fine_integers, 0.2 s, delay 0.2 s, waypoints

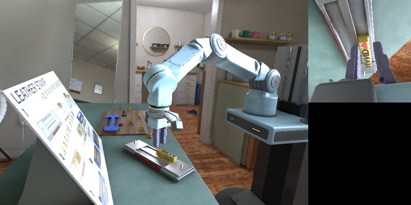R 687 272 58, -1 -1 -100, -86 -52 1, 21. Base. Camera 843 825 312, -24 -95 -21, -97 24 4
68702,27230,5822,27276,-15361,7,2087,0,0,0

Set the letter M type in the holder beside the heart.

68207,18377,8047,30032,-8969,-53,2087,2,29,-1
